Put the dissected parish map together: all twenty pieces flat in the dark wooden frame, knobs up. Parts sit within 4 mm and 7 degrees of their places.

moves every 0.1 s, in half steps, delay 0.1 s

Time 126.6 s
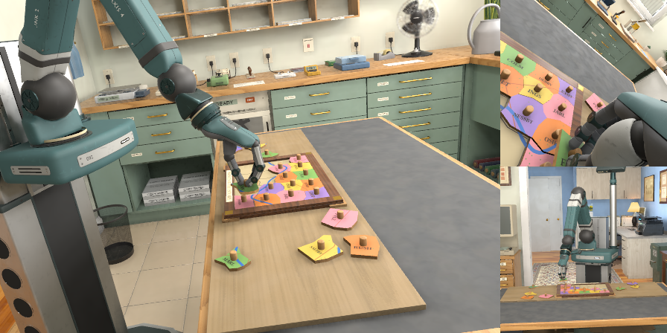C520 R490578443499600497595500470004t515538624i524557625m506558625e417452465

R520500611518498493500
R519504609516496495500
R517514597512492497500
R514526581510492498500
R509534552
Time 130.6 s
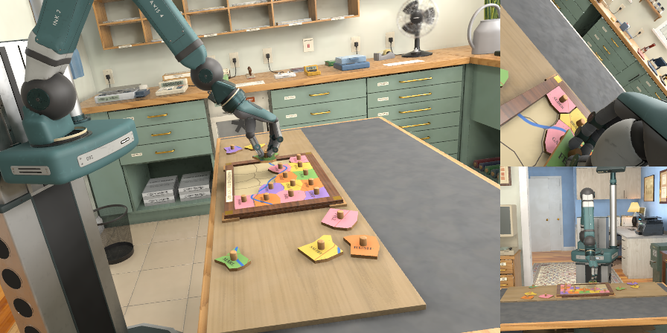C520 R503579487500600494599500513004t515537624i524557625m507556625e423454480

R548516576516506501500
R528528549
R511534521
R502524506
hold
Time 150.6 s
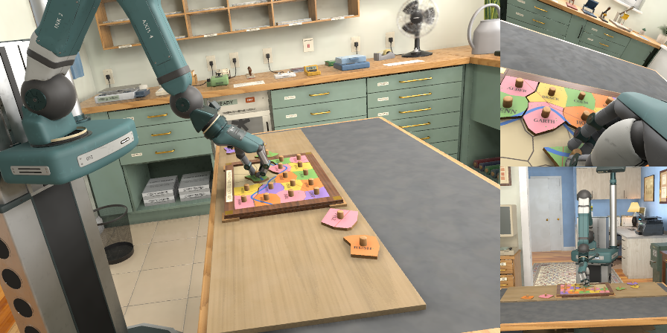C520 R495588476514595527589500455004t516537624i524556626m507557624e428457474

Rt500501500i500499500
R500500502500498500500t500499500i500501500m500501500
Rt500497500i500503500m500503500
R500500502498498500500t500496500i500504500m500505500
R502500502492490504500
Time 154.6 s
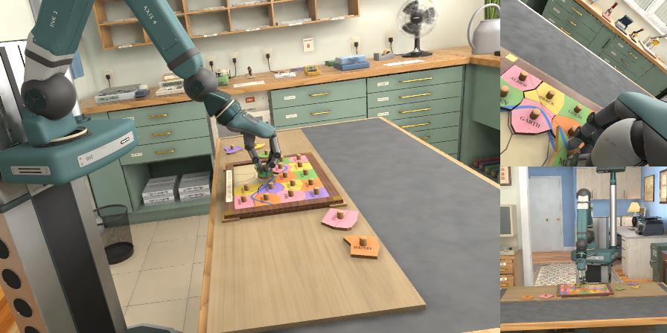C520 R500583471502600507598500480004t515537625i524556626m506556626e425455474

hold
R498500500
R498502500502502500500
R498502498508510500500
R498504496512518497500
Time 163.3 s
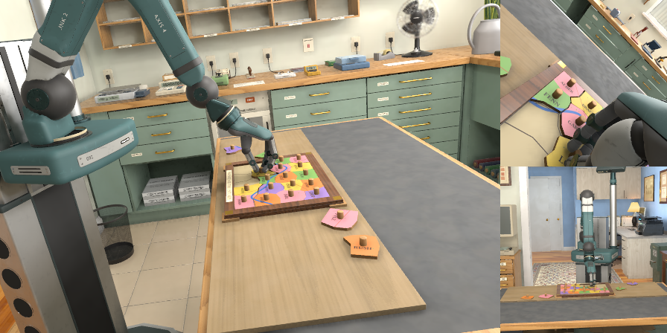C520 R498588484500600499600500502003t515536624i524554625m506556625e429457479

R506500496
R508500496
hold
R504500498
hold
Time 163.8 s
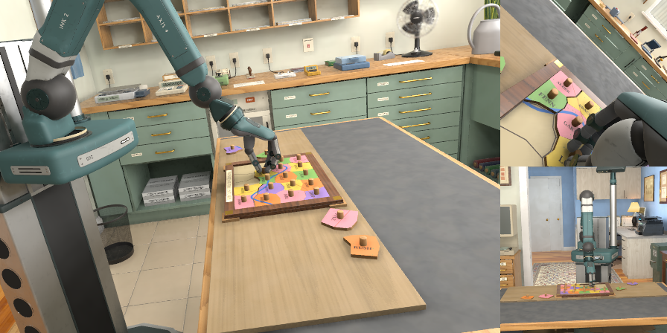C520 R499588483500600499600500502003t516536624i524554625m506556625e430458479

hold
hold
hold
R500500500502502500500t500503499i500499500m500499500
Rt500499500i500499500m500499500
Rt500498500i500502500m500502500
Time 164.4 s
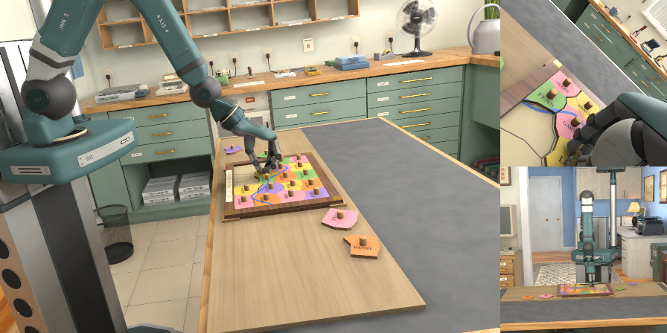C520 R500588482500600499600500501004t515536624i524554626m506556626e430458479

R500496500t500496500i500505500m500504500
R498480504t500496500i500505500m500505500
R495462512502498500500i500505500
R484466545504494500500t500499500i500504500
R474478577506490500500t500501500
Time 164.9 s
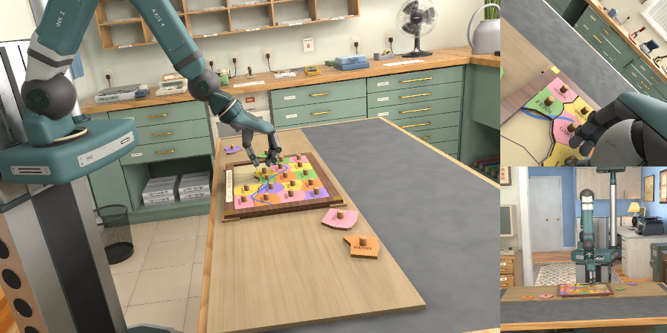C520 R499583484500600500600500502014t515531625i524559625m506561626e426456479

R467490598508488502500
R463498604510488501500
R463500608512490501500
R461502610514490501500
R464500612514490501500
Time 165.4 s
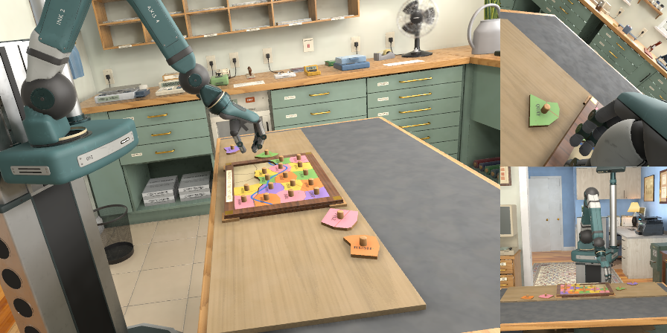C520 R490582509499600508599500512014t515532625i524561626m506561626e421453487

R462500612514490503500
R462500614514490503500
R462502612514488501500
R465506606512486501500
R469510592508486502500
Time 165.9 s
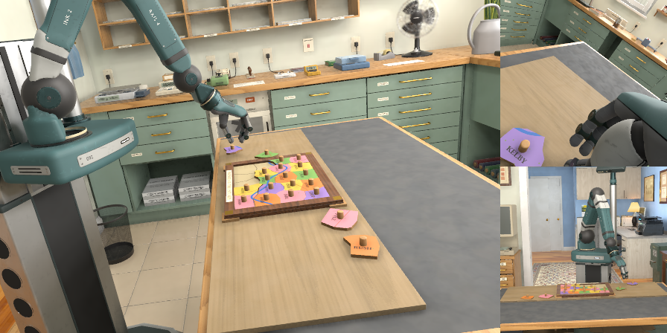C520 R480582536496598519598500522014t515532625i524561626m506561626e418453496

R477518565506490502500
R486524537
R493518516
R496508506
hold
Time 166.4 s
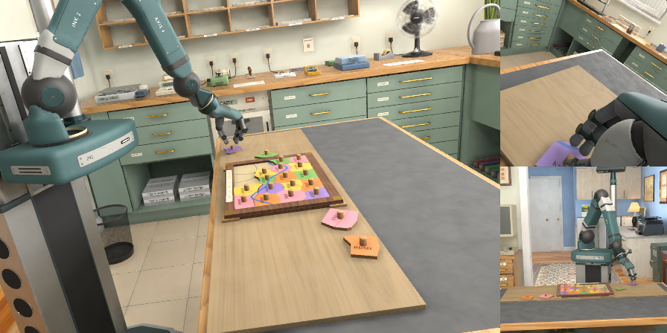C520 R476586548494597522596500527014t515532625i524561626m506561626e420456504

hold
R500510500
R500520500t500506500i500494500m500494500
R500522500
R500518500t500506500i499494500m500494500
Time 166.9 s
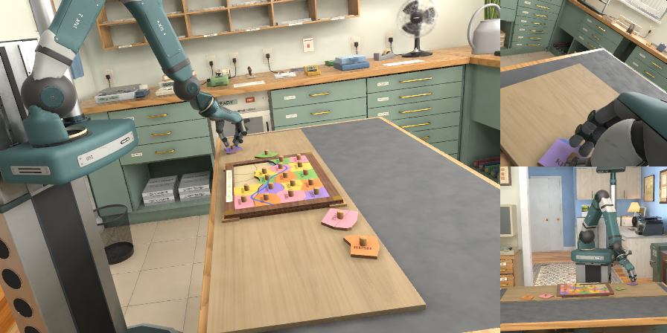C520 R476589548494597522596500527009t515535625i524559626m506559626e422458505

R500510500t500502500i499494500
Rt500503499i499498499m500498499
Rt500506498i499498499
hold
Ri500498499
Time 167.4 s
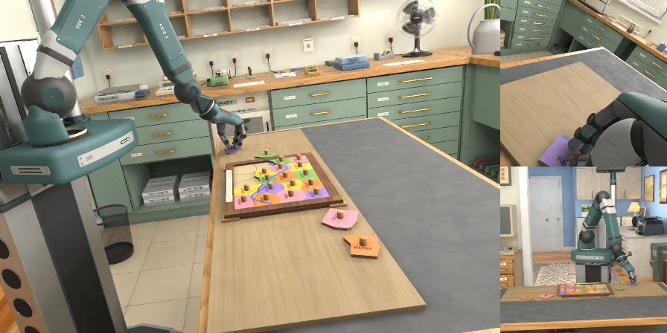C520 R476590548494597522596500527004t515536625i524556626m507556625e423459506

R498498500
R498478500
R502456496
R511440473496502500500
R523440447494506498500
R536460420488506497500
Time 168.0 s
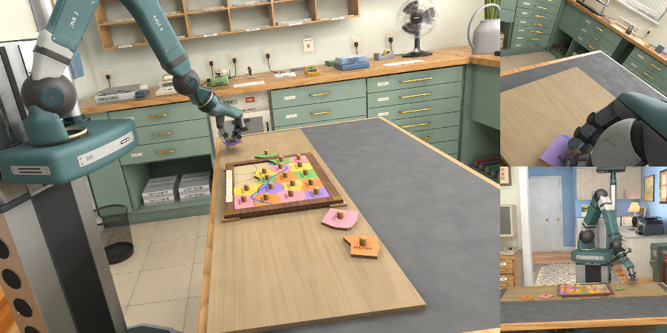C520 R477583546494598521596500527004t515537625i524556626m507556626e418454502

R543482404484504497500
R549496395480502497500
R551500393478500495500
R551500391478498495500
R551502389480500495500
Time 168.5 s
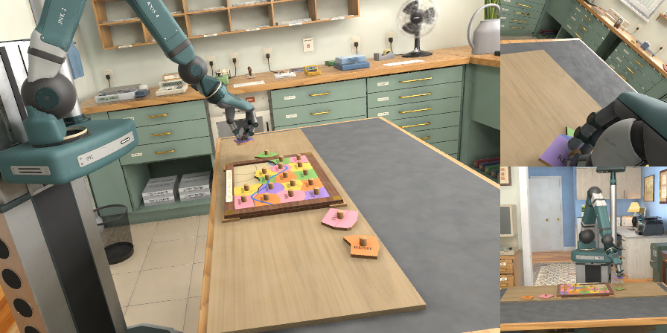C520 R488577523498600508597500524004t515537625i524556626m507556626e417451492

R547508396482502497500
R541518408486504497500
R527528439
R511534471
R503526490
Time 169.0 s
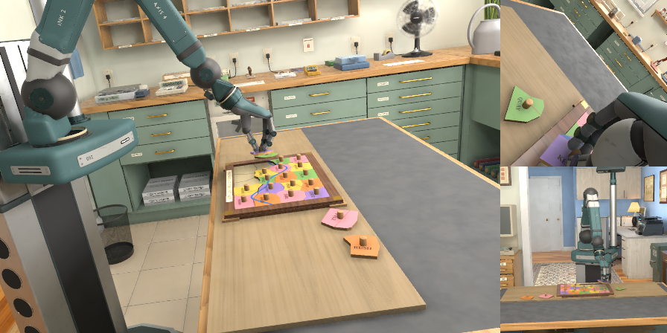C520 R499581500501600495597500522004t515537625i524556626m507556626e423454485

hold
hold
R500500498500500500500
hold
hold
R502502496504506500500
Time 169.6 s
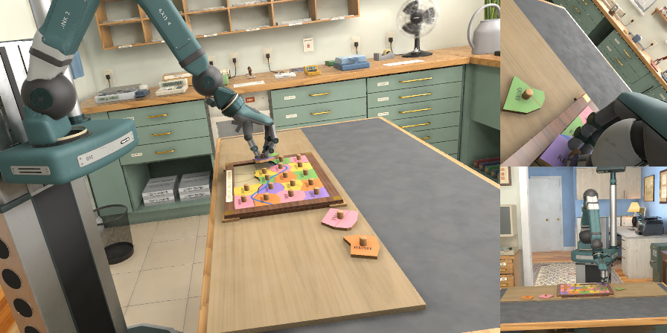C520 R499584499501600494597500522004t515537625i524556626m507556626e426456485

R502504494506510500500
R502506496
R500510498
R500512500
R500512498
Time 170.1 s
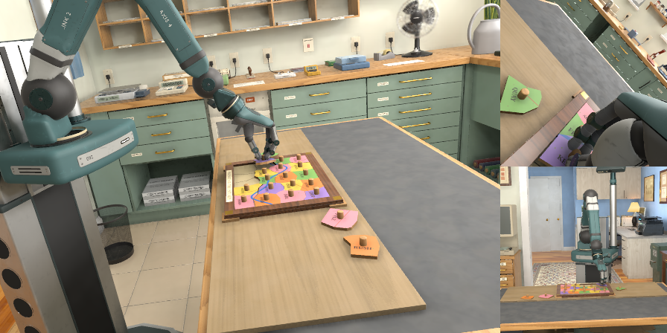C520 R499585499501600497598500518004t515537625i524556626m507556626e427457485

R500510496t501504499i499497499m500497499
R500510496500502500500
R500508496
hold
R502502500
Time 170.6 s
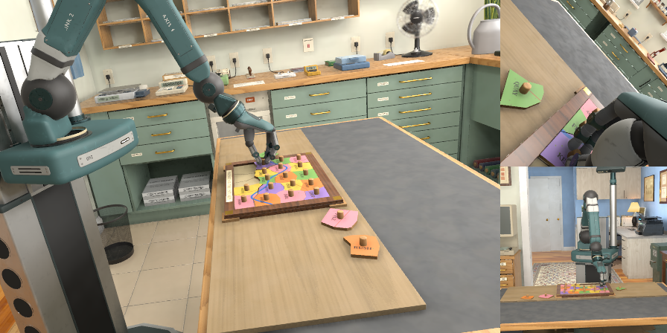C520 R500588498501600497599500517004t515537625i524556626m507556626e430458485

hold
R502502500
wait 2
Rt501503500i500499500m500499500
R502500500500502500500t500501500i500501500m500501500
Rt500498500i500502500m500502500
R500498498t500496500i500504500m500505500
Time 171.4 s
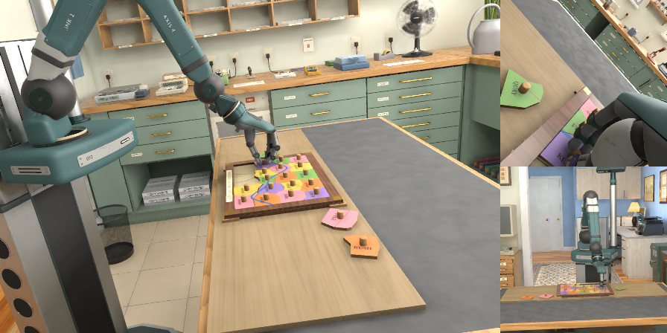C520 R500588498501600497599500517005t515536625i524556626m507556626e430458485

R500482496t500495500i500505500m500505500
R503464488500502500500t500497500
R514464457498508500500t500499499
R524478425498514500500t500501499
R533492404496516500500
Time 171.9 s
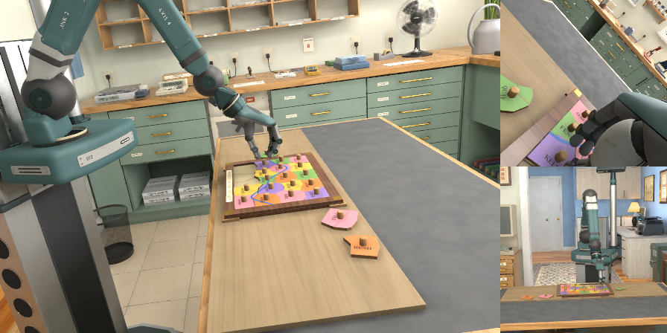C520 R501583494501600497599500514015t515531625i524561626m507561626e426456483

R535496398494516500500
R533498396494514500500
R533500392494514500500
R535502390492512500500
R535500392492510498500
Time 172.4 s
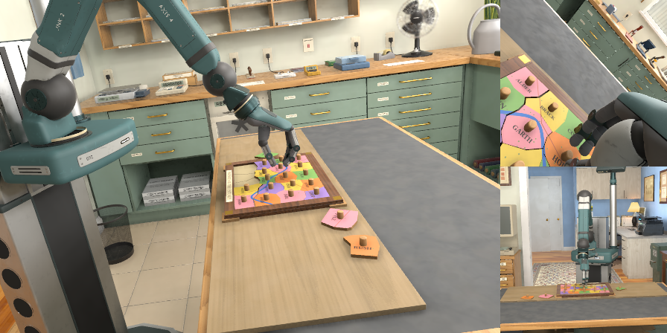C520 R510582469500600493600500500014t515532624i524562626m507561626e430458474

R533500394492510498500
R533498392492510500500
R533500392492508500500
R533500392492506500500
R533500394492506500500
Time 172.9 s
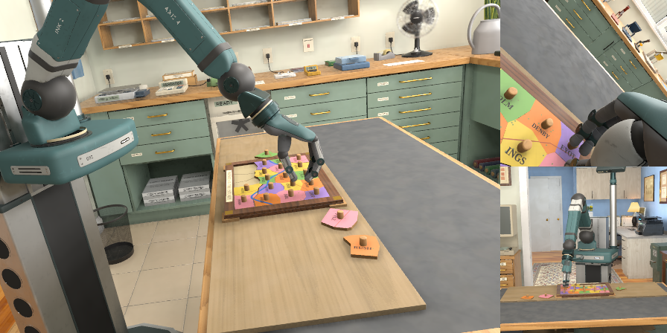C520 R520582443498599486600500492014t515532624i524562626m507561626e435463464

R533500394492506500500
R533500394492506498500
R533500396492506498500
R533500396494506500500
R533500396494506500500
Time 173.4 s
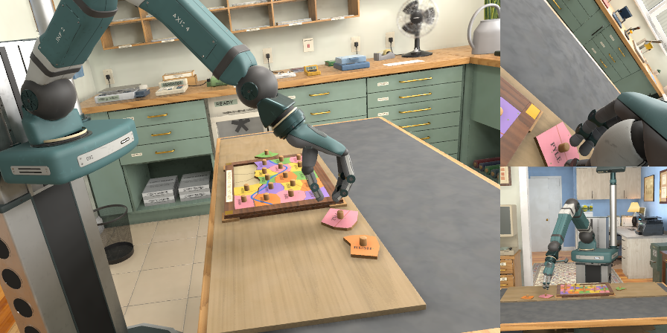C520 R529582416497598480599500486014t515532624i524562626m507561626e440472453

R529504404494506500500
R524510417496506500500
R517520445
R509524472498502498500
R503516490
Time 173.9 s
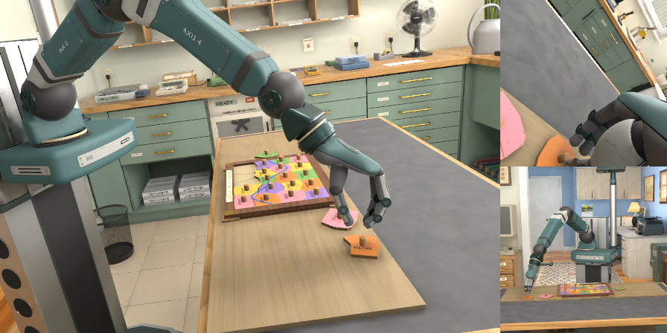C520 R537584394495597477598501481014t515532624i524562626m507561626e445484443

hold
R500500500
hold
R500502500
R500510500
R498518500t500505500i500494500m500494500
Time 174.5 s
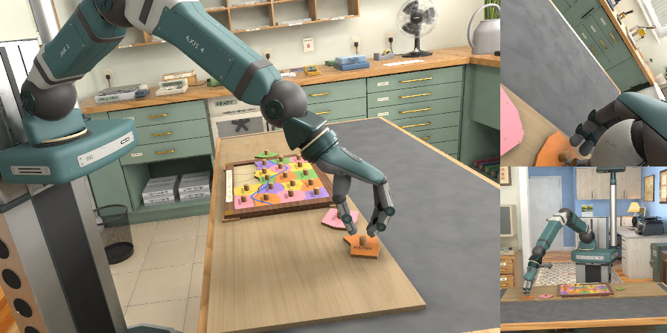C520 R537586393495597476598500481014t515532624i524562626m507561626e446486443

R500522500
R500518500i499494499m500494499
R500510500t500504500i499493499m500494499
Rt500502499i499498499m500498499
Rt500505498
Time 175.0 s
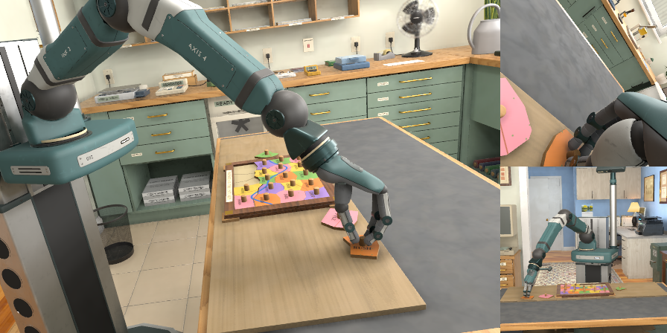C520 R537590393496597476598500481005t515535625i524555626m507555626e447488442

hold
Rm499498499
R498500500t501504499
R496482502
R490460504502502500500
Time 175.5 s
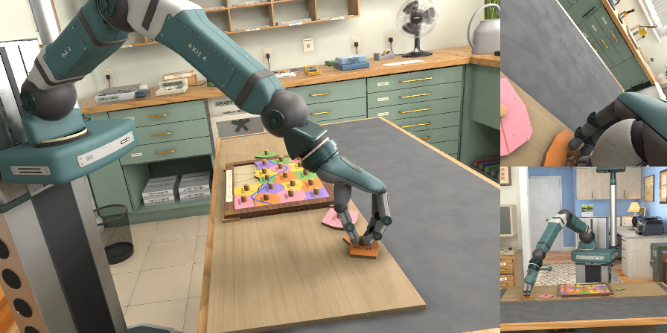C520 R537590393495597476598500481005t515536624i524556625m506556625e447488442

R471452515510512498500
R449462527516522495500
R443478529520528495500
R445490527522530493500
R451498524522532493500
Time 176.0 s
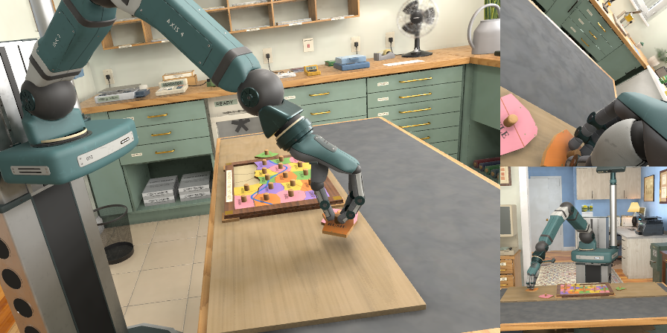C520 R527581398496599488594499466004t515536624i524556625m506555625e440476445

R453500522520532491500
R453500522519532489500
R453500522519532489500
R451500524517530487500
R449502527517530487500t499504499
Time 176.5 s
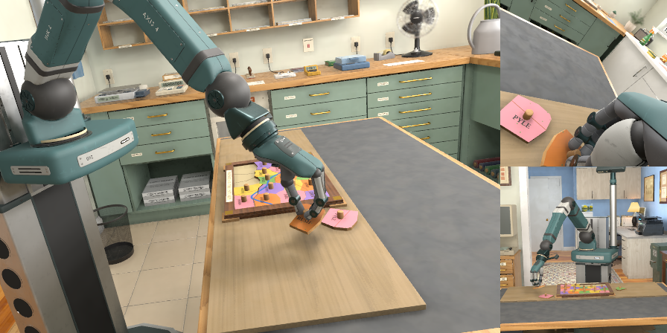C520 R515581405505600506580500440004t515536624i524556625m506555625e433468447

R443506529515528487500
R445510529513524487500
R459520522510516492500
R477526513506508496500
R492526504
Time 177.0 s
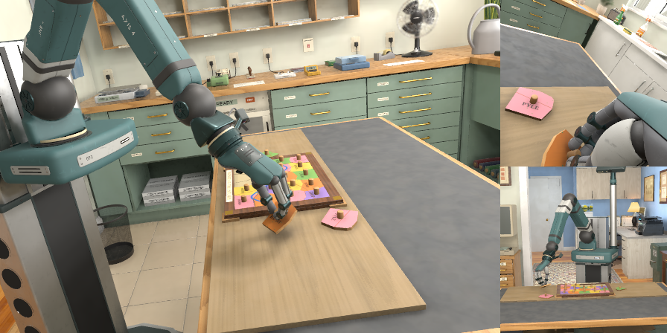C520 R503584412518597515566500425004t515536624i524556625m506555625e428462450

R500520502
R504516504
R506514506500498500500
R508514506
R508514506500498500500
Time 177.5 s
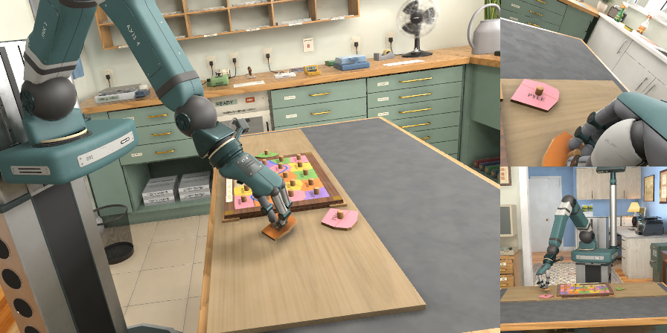C520 R503589413518597516566500425004t515536624i524556625m506555625e430465449

hold
hold
hold
Rt500502500i500499500m501500500
R500500502500498500500t500499500i500499500m500499500
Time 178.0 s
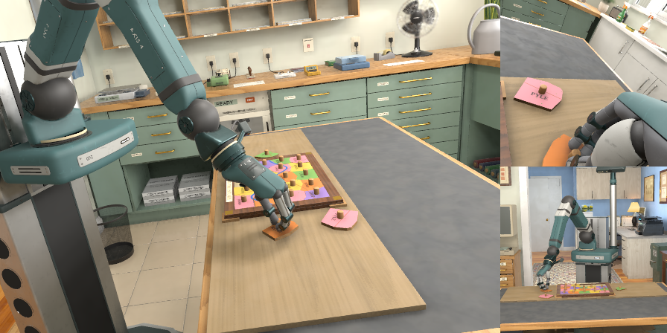C520 R504590413518597516567500426004t514536624i524557625m506555625e432466448

Rt500498500i500502500m500502500
R500500504498498502500t500496500i500504500m500504500
R502500502496490504500m500504500
R504500502490484508500t500499500
R504500502489476513500m500503500
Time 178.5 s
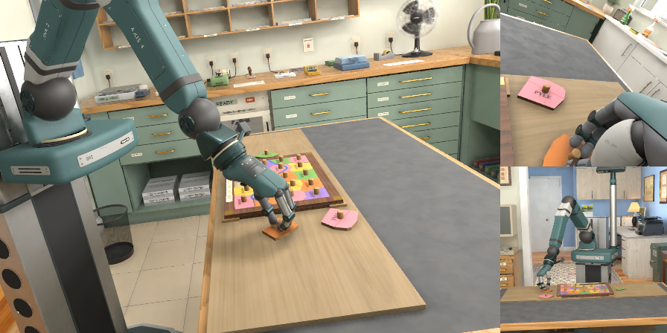C520 R504590414515598514570500429012t514532625i524560626m506558625e432466449

R502500502487474515500t501500500
R502500502485472513500
R502500504483472511500
R502500504483472511500
R502500504483472511500
